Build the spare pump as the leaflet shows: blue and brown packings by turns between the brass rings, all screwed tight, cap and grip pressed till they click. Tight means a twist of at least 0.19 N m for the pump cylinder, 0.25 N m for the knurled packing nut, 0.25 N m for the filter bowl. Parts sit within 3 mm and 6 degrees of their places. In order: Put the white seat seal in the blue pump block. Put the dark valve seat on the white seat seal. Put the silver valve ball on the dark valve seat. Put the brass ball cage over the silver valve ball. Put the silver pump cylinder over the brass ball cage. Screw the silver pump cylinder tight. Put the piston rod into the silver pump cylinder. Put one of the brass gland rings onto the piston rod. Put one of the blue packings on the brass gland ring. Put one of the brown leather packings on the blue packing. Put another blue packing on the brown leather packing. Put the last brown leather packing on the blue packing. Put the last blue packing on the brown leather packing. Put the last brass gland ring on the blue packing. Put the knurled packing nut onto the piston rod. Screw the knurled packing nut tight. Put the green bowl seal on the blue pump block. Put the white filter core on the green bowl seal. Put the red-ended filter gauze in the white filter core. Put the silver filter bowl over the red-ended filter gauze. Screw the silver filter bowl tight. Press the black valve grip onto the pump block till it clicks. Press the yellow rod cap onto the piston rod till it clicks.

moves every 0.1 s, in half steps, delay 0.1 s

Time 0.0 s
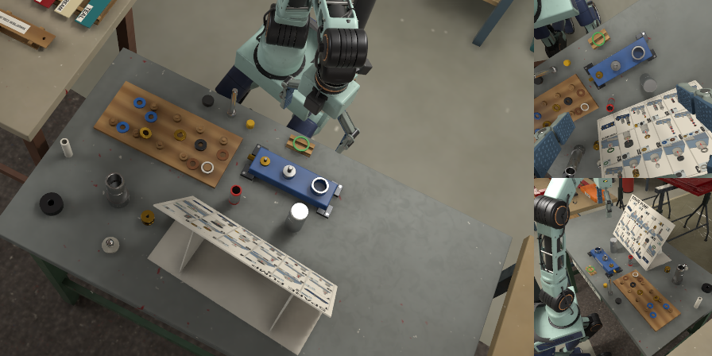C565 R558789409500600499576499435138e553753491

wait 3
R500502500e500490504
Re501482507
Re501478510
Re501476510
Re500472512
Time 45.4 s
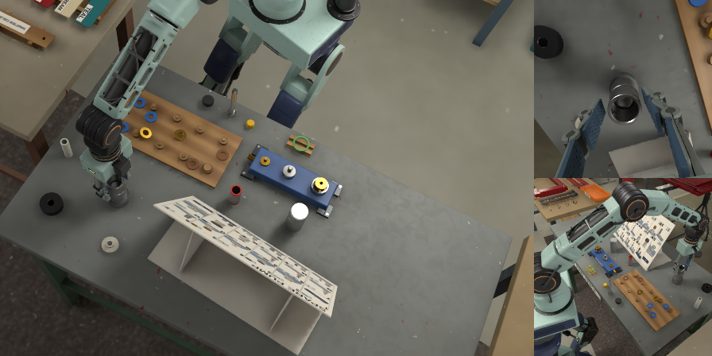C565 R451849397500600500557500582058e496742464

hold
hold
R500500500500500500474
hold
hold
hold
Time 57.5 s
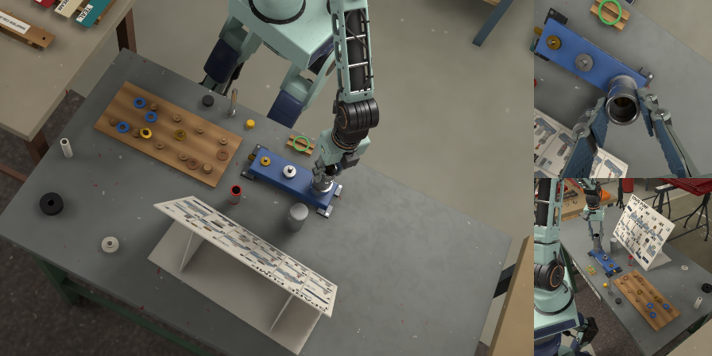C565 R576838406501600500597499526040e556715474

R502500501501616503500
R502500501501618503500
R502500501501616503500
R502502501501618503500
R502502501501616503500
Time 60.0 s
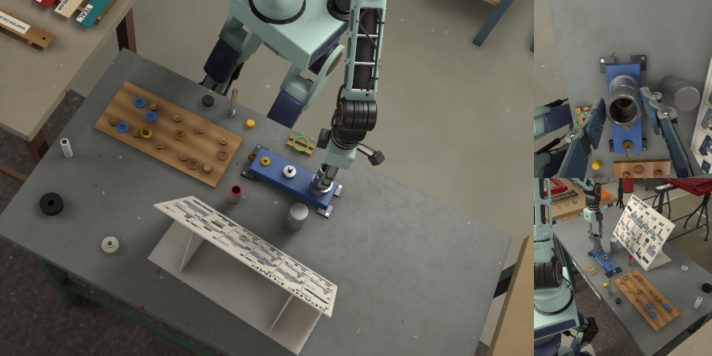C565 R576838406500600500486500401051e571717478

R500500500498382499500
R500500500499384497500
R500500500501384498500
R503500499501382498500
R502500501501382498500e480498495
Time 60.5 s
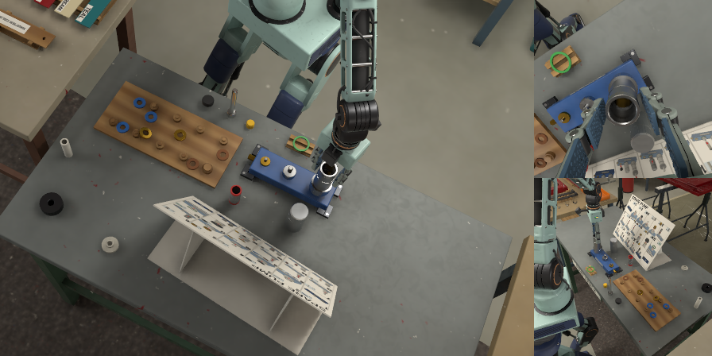C565 R577838406500600500588500453051e562715476

R500500500501382498500
R500500500500384500500
R500500500498382499500
R502500501499384497500
R500500500501382498500
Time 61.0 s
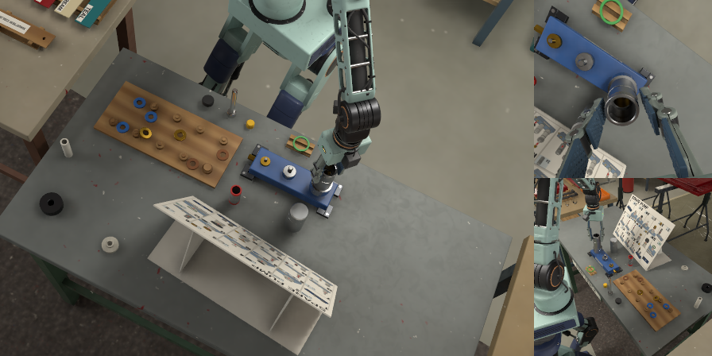C565 R577838406500600500581500558051e555715474

R500500500500384500500
R499500502500384500500
R499500502501384498500
R500500500501382498500
R500500500501388498500
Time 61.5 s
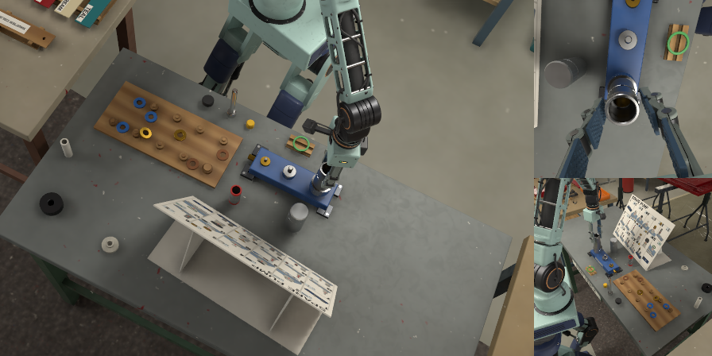C565 R577838406500600500484500599051e547716472

R500500500500396500500e481504494
R500500500500424500480
R500500500500466500500
hold
hold
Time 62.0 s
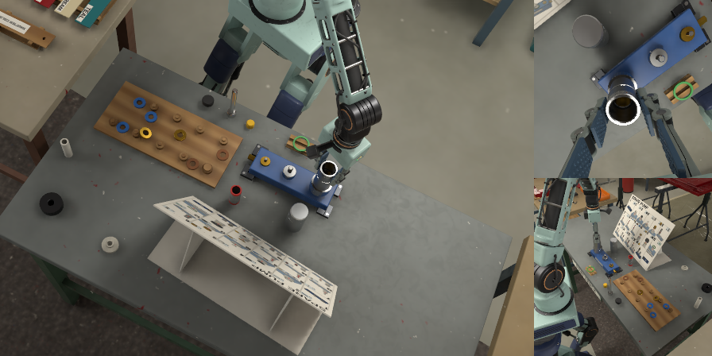C565 R577838407500600500434500575040e544717471

hold
hold
R500500500500518500500
R500500500500548500500
R500500500500578500500
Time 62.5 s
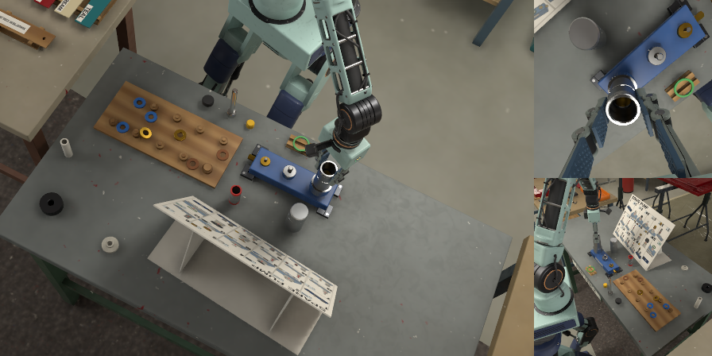C565 R577838406500600500443500582040e544716471

R500500500500600500500
R500500500499614502500
R500500500499616502500
R500500500499616502500
R500500500499616502500
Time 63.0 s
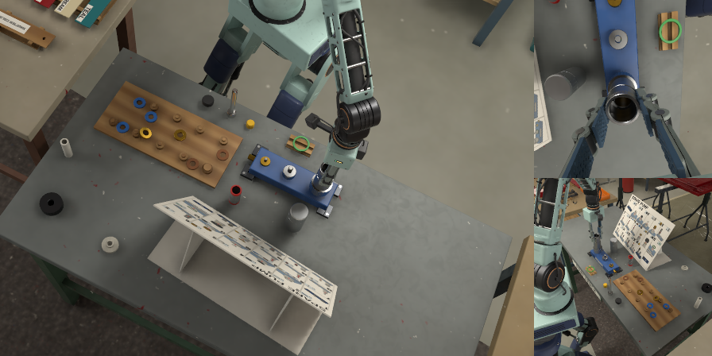C565 R577838406500600500537500593040e550715473

R500500500499618502500
R501500503499618502500e535498508
R501500503501616503500
R501500503501616503500
R501502503501616503500
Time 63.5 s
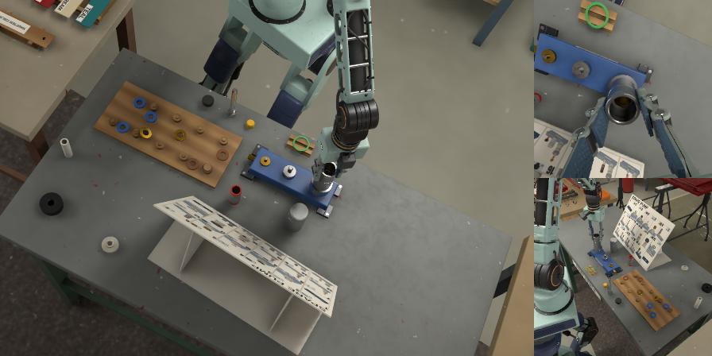C565 R576838406500600500600500498040e559715475

R501502503501618503500
R501502503501618503500
R502502501501618503500
R502502501503618504500e536506506
R502502501503618502500
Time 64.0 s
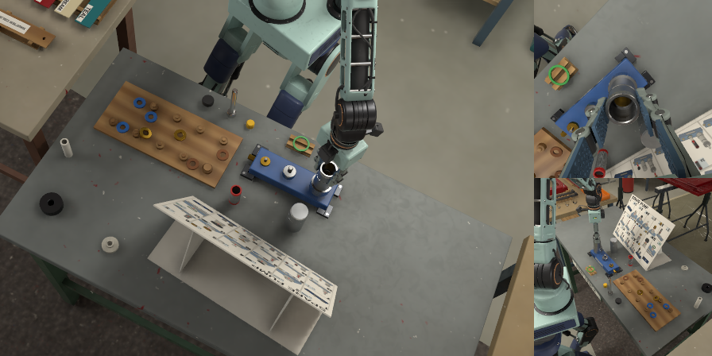C565 R576838406501600500552499415040e564715476

R502502501502616501500
R502502501502614501500
R502502501502610501500
R502502501503590502500
R502502501502564501500e526510503
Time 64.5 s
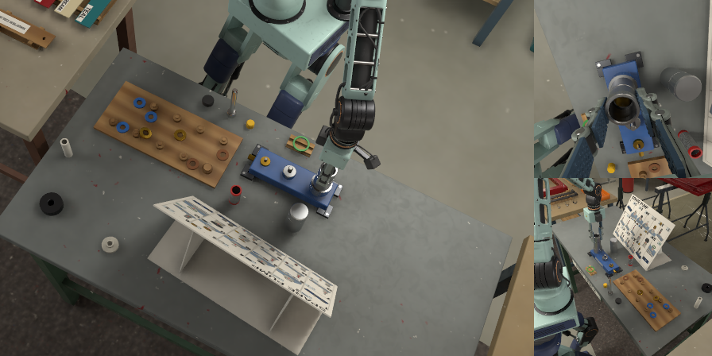C565 R576838406501600499451500413040e572716478

R502502501502528501500
hold
hold
R502502501500500500514
R502502501500500500511
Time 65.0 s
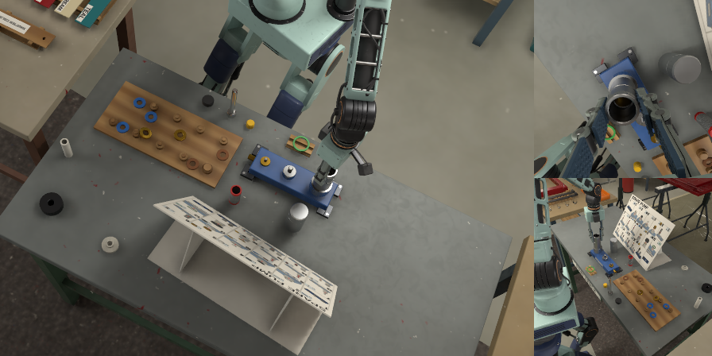C565 R576838406500600500435500424042e576718479

hold
R498500499
R498500499500492500500
R501500498500460500500
R501498498500422500500
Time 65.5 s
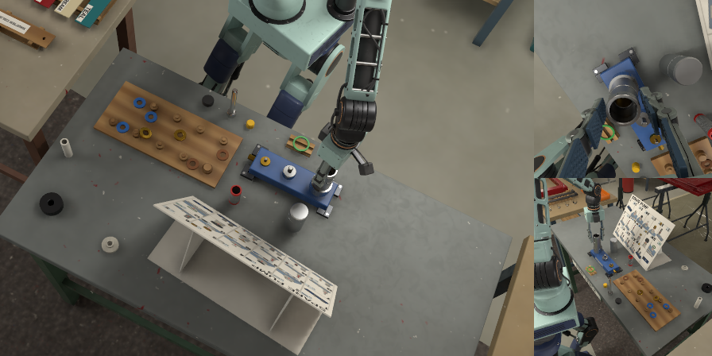C565 R576838406500600500440500420051e575718479

R498498499501398498500
R498500499499388497500
R500500500499384497500
R502500501498382499500
R501498498498384499500
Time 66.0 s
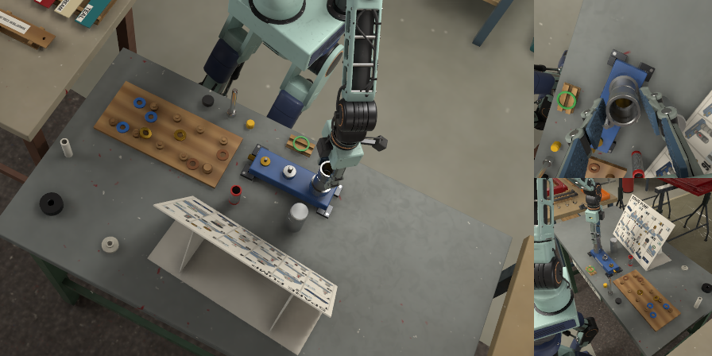C565 R576838406500600500544500410051e566716477

R500500500501384498500
R500500500501382498500
R500500500500382500500
R502500501500382500500
R502500501501382498500
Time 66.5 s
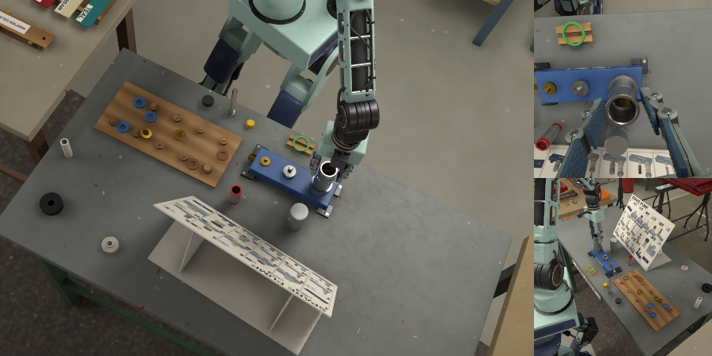C565 R576838406500600500599500489051e560715475

R500500500501384498500
R500500500501384498500
R500500500501384498500e480500495
R500500500498382499500
R500500500498384499500
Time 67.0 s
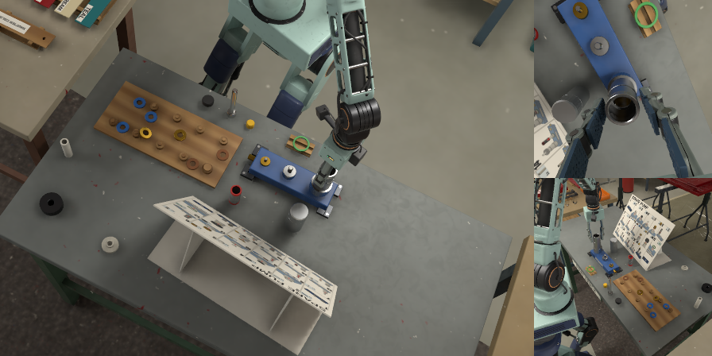C565 R577838406500600500555500584051e553715473

R500500500501382498500
R500500500501384498500
R500500500500384500500
R499500502500394500500
R500500500501408498480
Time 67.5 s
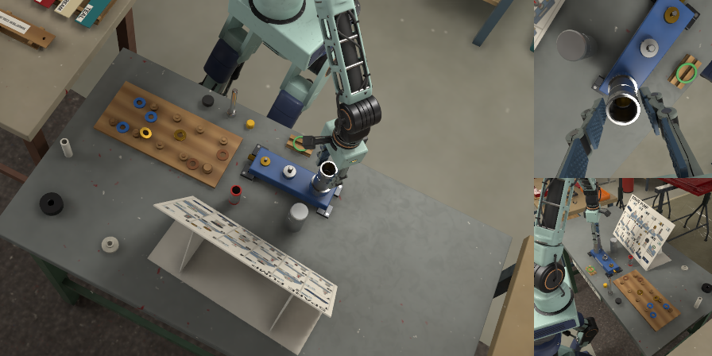C565 R577838406500600500442500582051e544717471

R500500500501444498500
R500500500
hold
R500500500500506500500
R500500500500532500500
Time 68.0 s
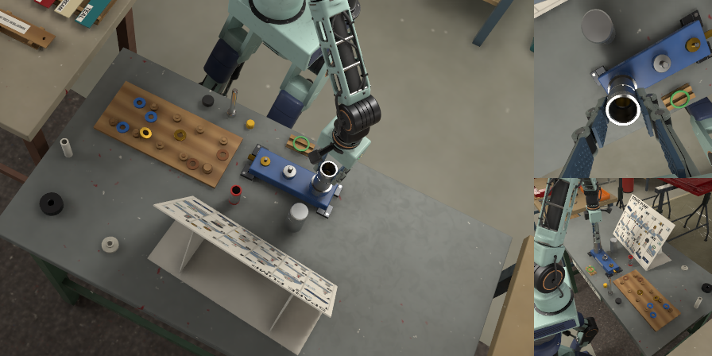C565 R577838406500600500424500565040e542717470

R500502500499564502500
R500502500499592502500
R500502500499610502500
R500502500499614502500
R500502500499616502500e536496509
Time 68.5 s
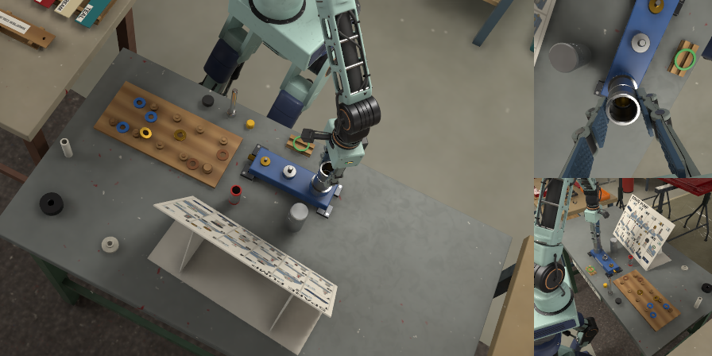C565 R577838406500600500490500599040e547716472

R500502500499618502500
R500502500499616502500
R502502501501616503500
R502502501501616503500
R502502501501618503500
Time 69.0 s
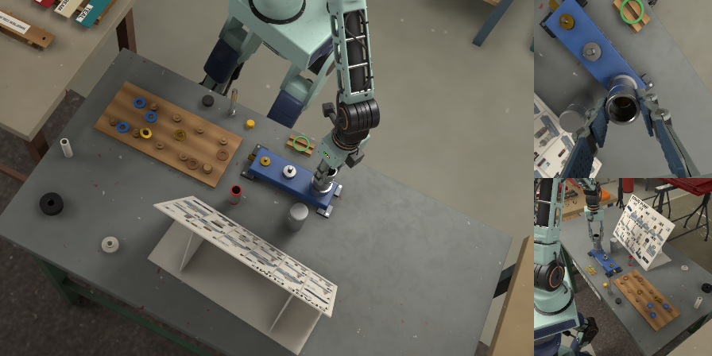C565 R576838406500600500590500544040e556715474

R501502503499616502500
R501502503499616502500
R502502501501616503500
R502502501502618501500e536504506
R502502501502618501500
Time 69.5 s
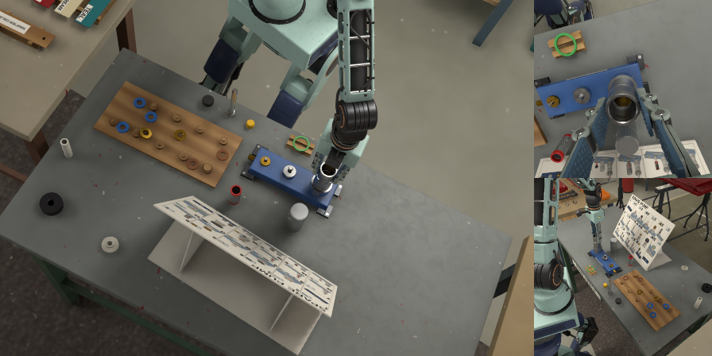C565 R576838406501600500579499439040e563715476

R502502501501616503500
R502502501503618504500
R502502501503618502500
R502502501502614501500
R502502501502602501500
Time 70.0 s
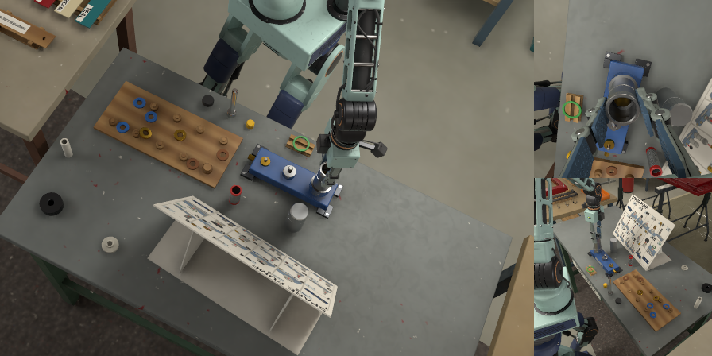C565 R576838406500600500493500400040e569716477

R500502500500582500500
R499502502500550500500
hold
hold
R500502500500514500500
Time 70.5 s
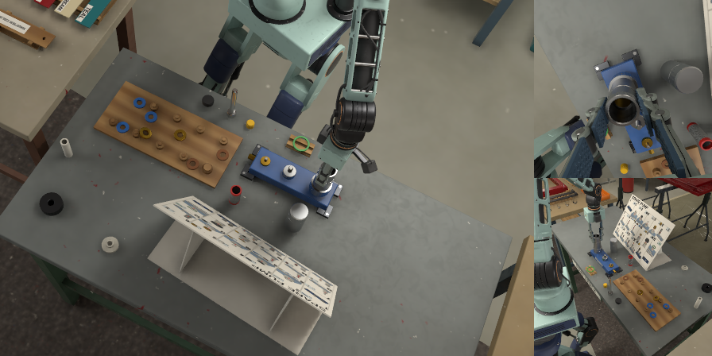C565 R576838406501600500447500415040e574717478

R502502501500526500500
R502502501500522500500
R500502500502510501500
hold
hold
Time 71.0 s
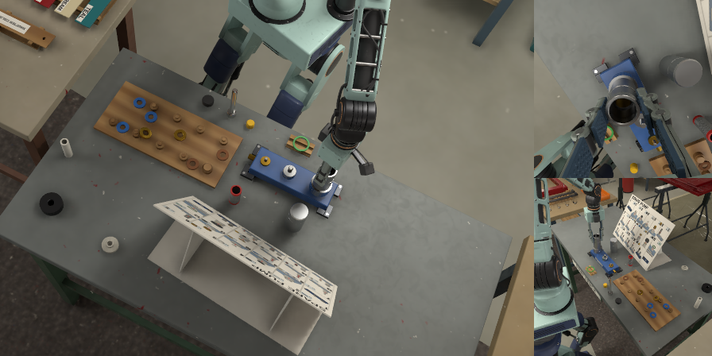C565 R576838406500600500438500422041e575717479

R500502500500502500514
R500502500500502500510
hold
hold
R500490500
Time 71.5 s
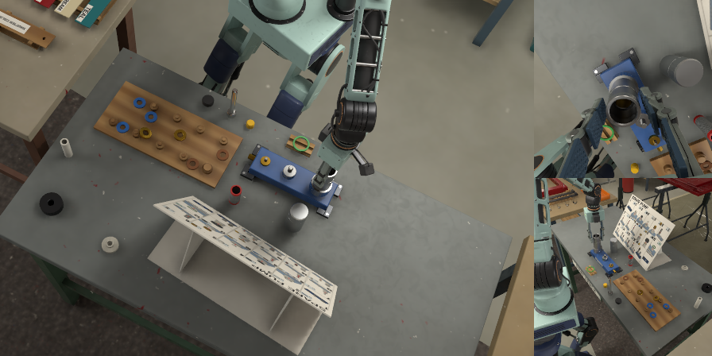C565 R576839406500600500437500422051e575718478

R500476500
R497456501
R495436504501496498500
R482430520501486498495
R456442542501472498500
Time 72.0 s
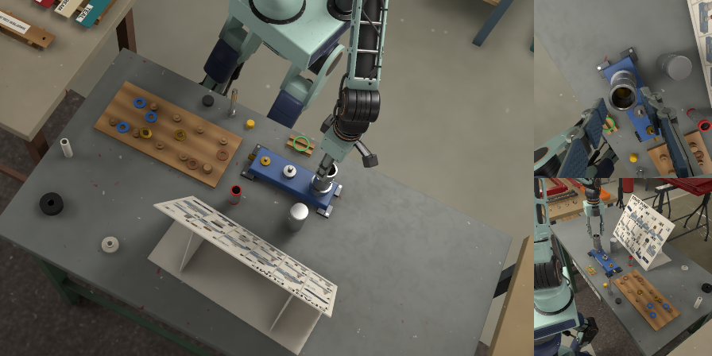C565 R575827407501600500439500421051e572714483

R436460561502462497493
R427476569502456497500
R428488572502450497497
R428496572502444497500
R445500554504456497500
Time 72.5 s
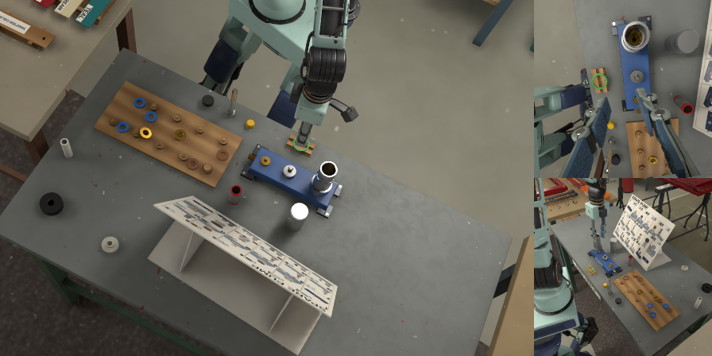C565 R555819426504600501480502402040e554704501

R472500526
R495500504502496501500
Re490500497
hold
R489502508500494500497e484498505
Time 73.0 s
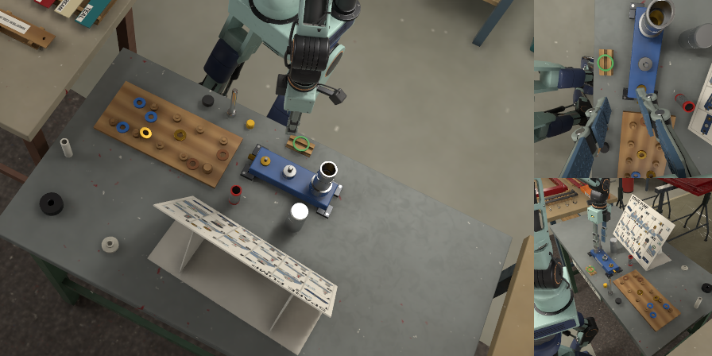C565 R552819429504600503489503401040e551703503

R464504535499470497500
R446504552500456496500
R466502536499472497500
R490502510
R500500500502500501500e491500500
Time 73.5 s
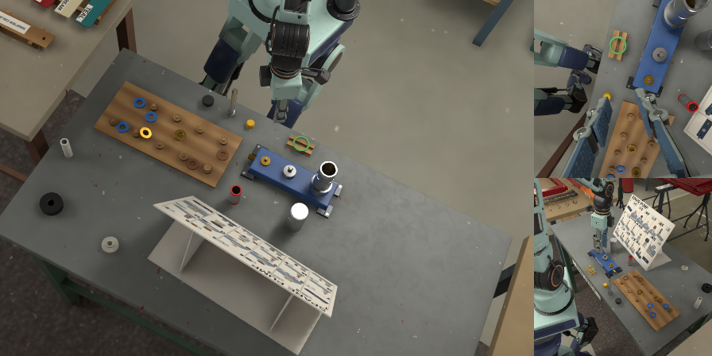C565 R544820437505600503512502401037e546702509

Re489500496
hold
hold
hold
Re490502501
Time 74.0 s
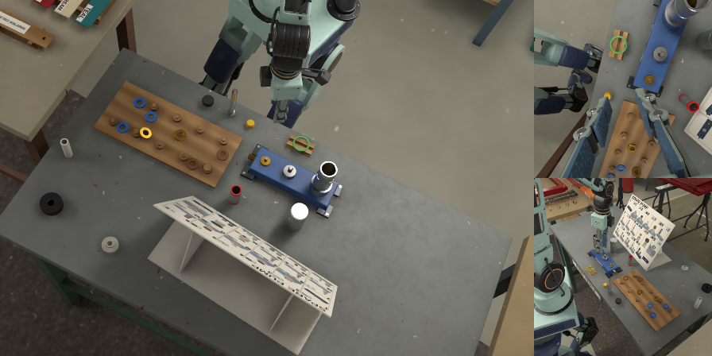C565 R544820437505600504512503401037e544702508

R498500499
hold
Re491500500
hold
hold
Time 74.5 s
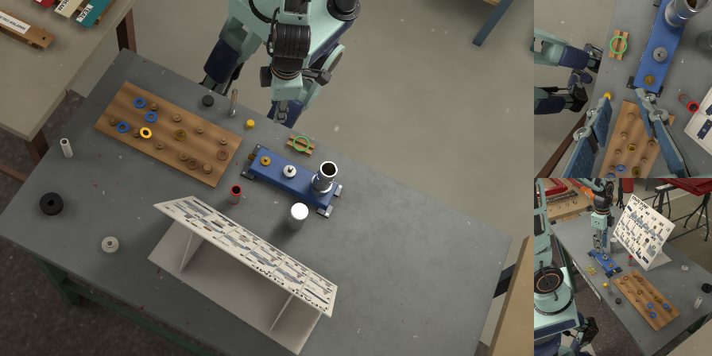C565 R544820437505600504511503401037e542702508

Re489500499
hold
R497502501e487500499
R502502501500498500500e486502501
Re484502500
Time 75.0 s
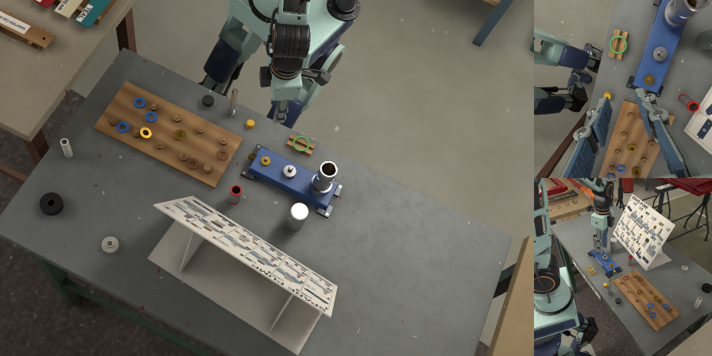C565 R544820437505600504512503401037e540702508

hold
Re482502499
R500500500502500501500e473504499
Re469504499
R500502500e464504498
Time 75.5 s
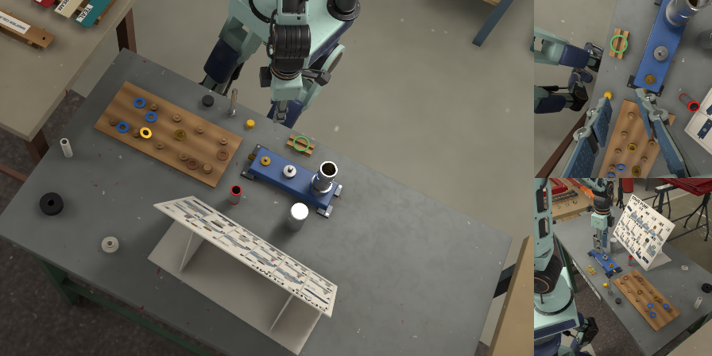C565 R544820437505600504512504401037e535702508

R500502500500500500497e459506500
R485504515498488499500e470504513
R462506536499472497500e490498534
R447508553500460496500e500494541
R443512557501458494500e490498543
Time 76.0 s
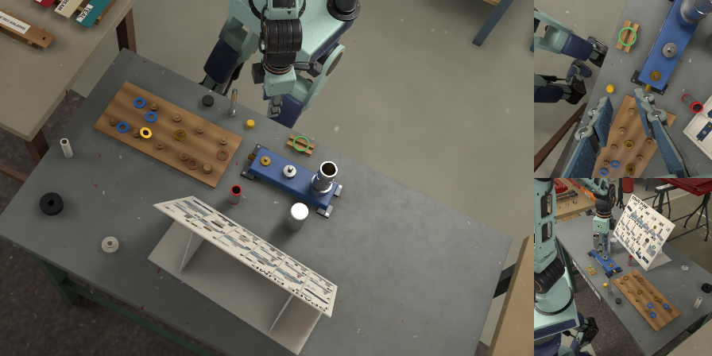C565 R538821442506600504526502403034e528703511

R440516558501460494500
R438520562500462496500
R437524563500464496500
R448526551502472497500
R467524530501484498500
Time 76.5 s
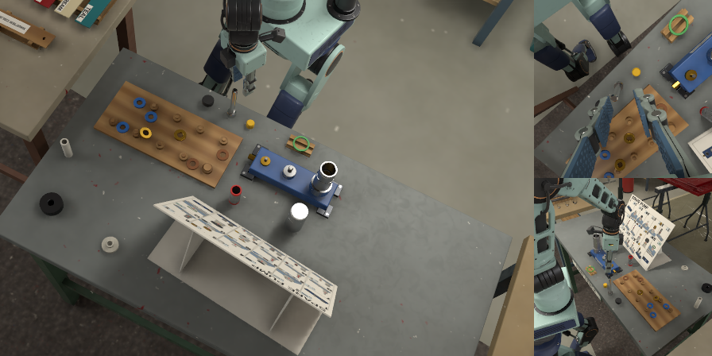C565 R522826458509599506559499419034e516706525

R486518513502492501500
hold
hold
R500502500
R501510498
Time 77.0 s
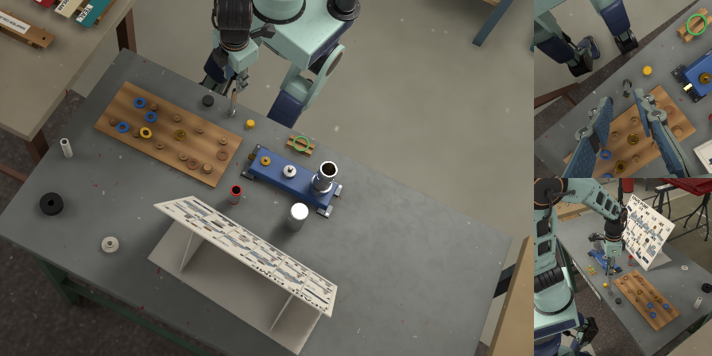C565 R519829461508599507563500422034e512707527

R502522497
R502536497
R502546497
R502546497
R499540497497500501500
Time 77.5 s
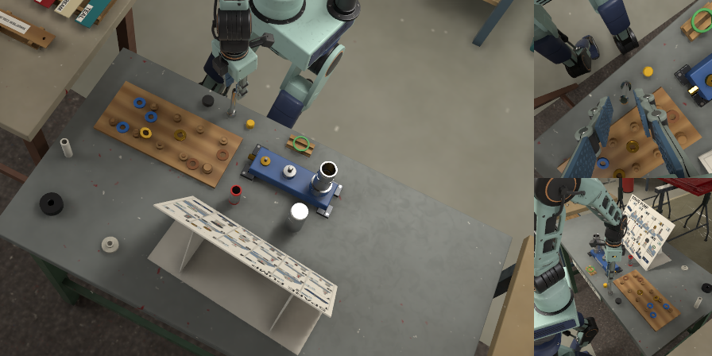C565 R519839460508599508563501422034e509708518

R498530499
R500520500
hold
R500502500
hold
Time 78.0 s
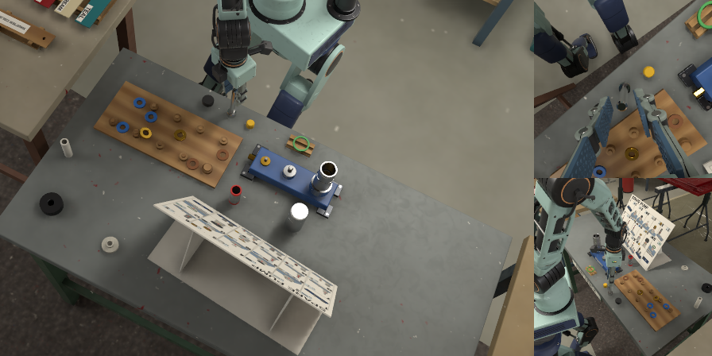C565 R519844460508599507563500422034e506710515

hold
R500500500500502500473
hold
R500500500500500500500
hold
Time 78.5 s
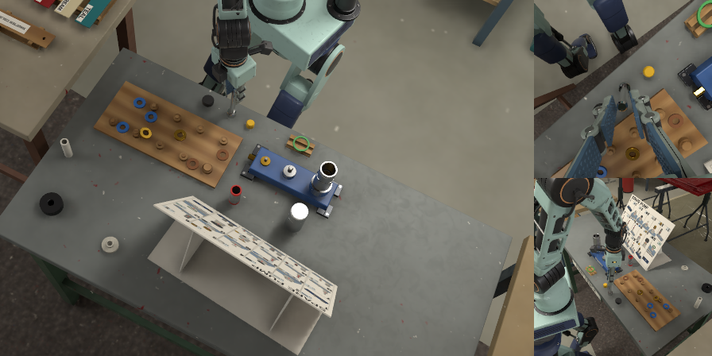C565 R519844460508599506562500422017e507710515

hold
hold
R500498500
R501484498
R502464497
R504438489e532484534
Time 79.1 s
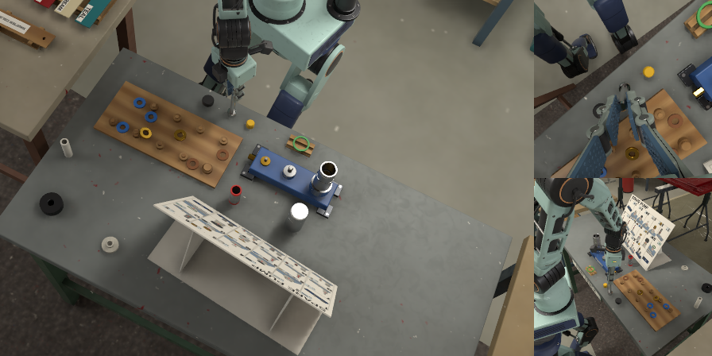C565 R519842459508599506563500422013e510708517

R512416479e532486536
R524410465
R535412453503498499500
R547424444
R556432437500498500500
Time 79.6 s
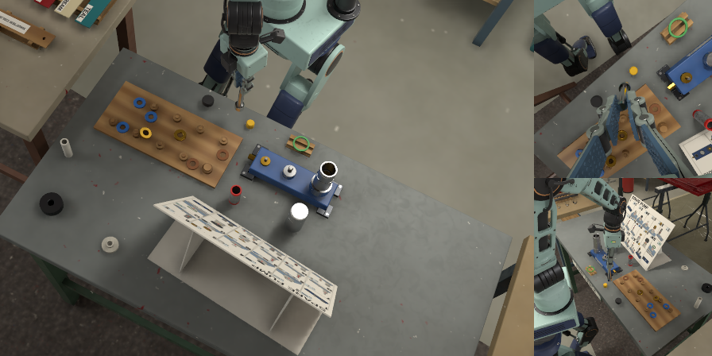C565 R524822452508599507563500422013e517705522

R564442435
R569448431498498499500e524498454
R569460431498498499500e495508447
R569466431498498499500e481514439
R573472431498498499500e479518431
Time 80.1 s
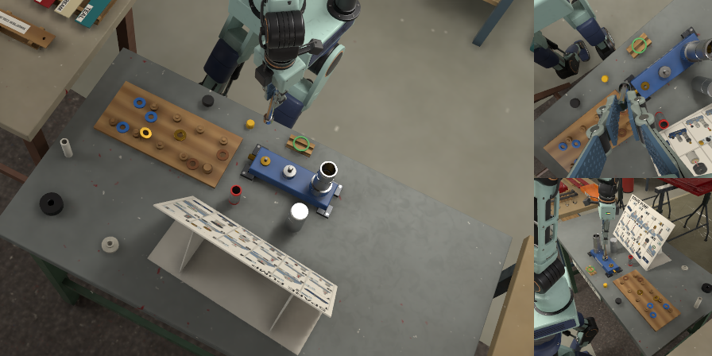C565 R542806435507599507564501423013e523704510

R578474431498498499500e483522424
R581480429e491526417
R583486430497498498500e501530413
R583496434e508534415
R578502438
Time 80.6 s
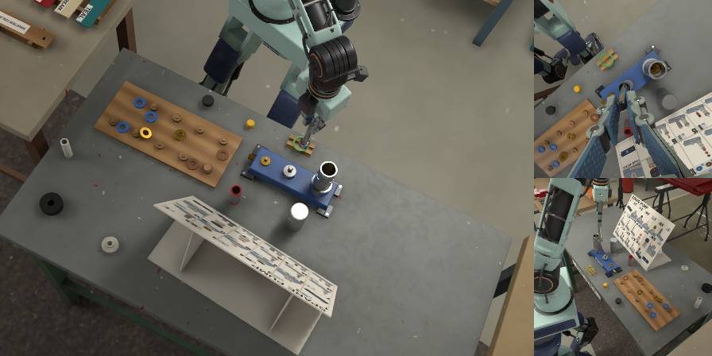C565 R563801416507599508565501424013e519711488

R559510455498498499500
R535516474
R515510490
hold
hold
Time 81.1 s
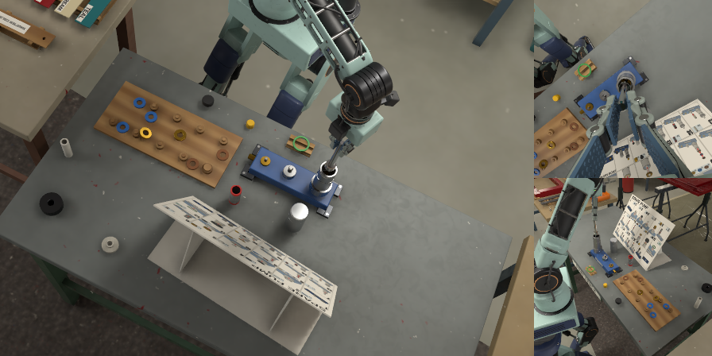C565 R576804406507599507566501425013e523718474

hold
R501510498
R501524498
R501538498
R500542500
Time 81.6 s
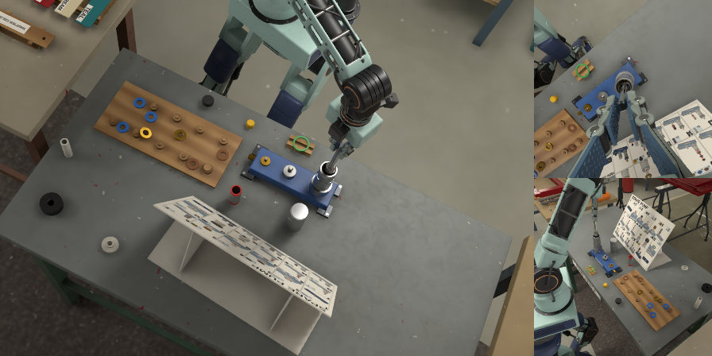C565 R576806406508599507566500425013e523718473

R500538500
R500530500e491510491
R500520500
R500514500
R500508500
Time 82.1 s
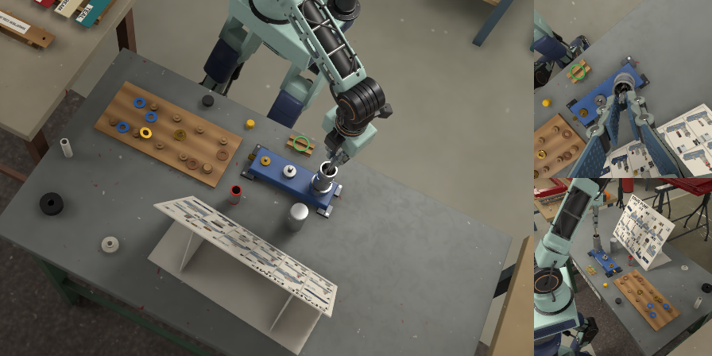C565 R576816406508599507566500425013e522721470

R500502500498500499500
R500498500
hold
hold
hold
hold
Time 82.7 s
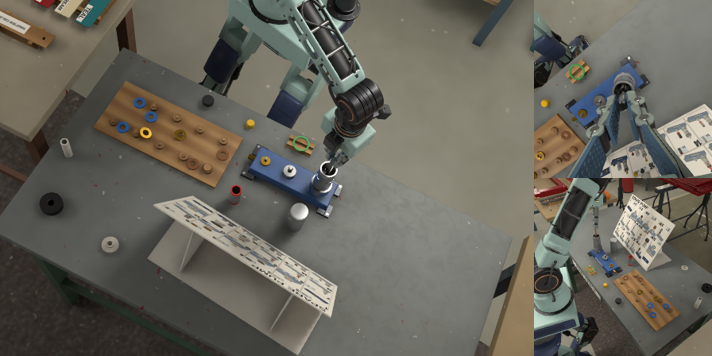C565 R576817406508599507566500425013e522721470

R501498498
hold
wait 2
R501514498
R501530498
R501542498
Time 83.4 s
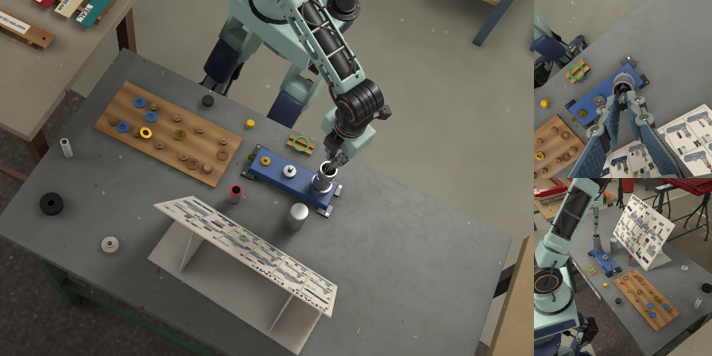C565 R576818406508599507566500425013e522722469

R500542500
R500534500
R501520498
R501508498
hold
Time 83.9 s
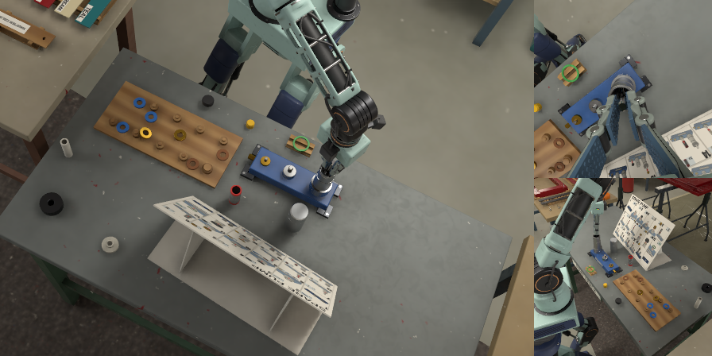C565 R577827405508599507566500425013e522724466

R500504500
hold
R500504500500500500515
R500504500500500500510
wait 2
R500496500
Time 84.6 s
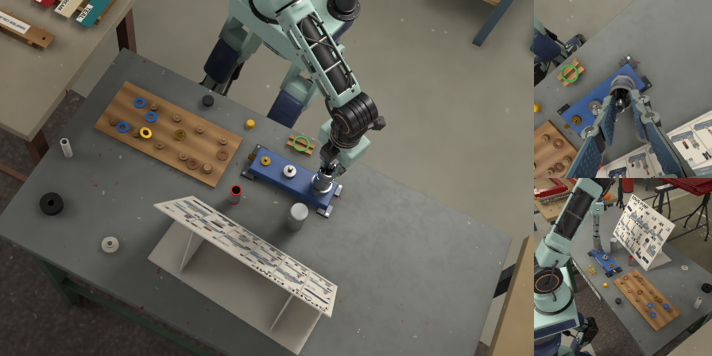C565 R577828405508599507566500425023e522724466

R500484500
R497466501e496492511
R491444504e492484523
R477432508500498500505
R446446523499496502500
